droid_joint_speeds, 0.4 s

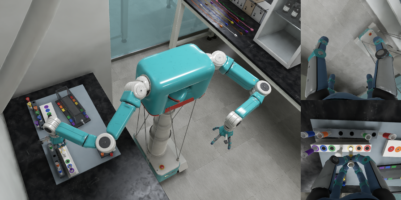R joints 46 53 127 92 112 96 -99, -11 -726 137, 0 0 -100, -74 67 0, 8, tips 0 -11 123, 11 0 123, 0 11 123, -11 0 123. L joints 68 44 -71 111 -103 88 -11, 394 144 152, 0 0 -100, 0 -100 0, 126, tips 0 73 123, 73 0 123, 0 -73 123, -73 0 123. Torso joints 501. Base. Camera 780 -725 1483, -50 37 -79, 49 86 9

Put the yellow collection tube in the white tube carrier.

[-0.06, -0.06, 0.14, -0.08, 0.08, -0.13, 0.05, 1.00, 0.000, 0.000, 0.000, 0.000, 0.000, 0.000, 0.000, 0.000, 0.000, 0.000, 0.000, 0.000, 0.00, 0.00, 0.00, 0.00, 0.00, 0.00, 0.00, 0.00, 0.000, 0.000, 0.000, 0.000, 0.000, 0.000, 0.000, 0.000, 0.000, 0.000, 0.000, 0.000, 0.000, 0.000, 0.000, 0.000]
